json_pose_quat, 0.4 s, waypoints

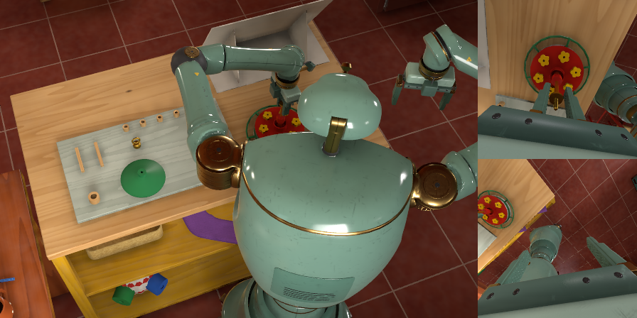R 340 -233 1170, 0 -1 -100, 0 -100 1, 110. L 470 105 922, 0 1 -100, -87 -49 0, 28. Camera -683 128 2393, 54 5 -84, 12 -99 2
{"right": {"position": [0.340, -0.233, 1.170], "rotation": [0.003, 1.000, -0.001, 0.001], "gripper": 0.110}, "left": {"position": [0.470, 0.105, 0.922], "rotation": [0.003, -0.862, 0.506, 0.000], "gripper": 0.028}}

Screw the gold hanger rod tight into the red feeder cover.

{"left": {"position": [0.469, 0.105, 0.922], "rotation": [0.001, -0.997, 0.083, -0.001]}}
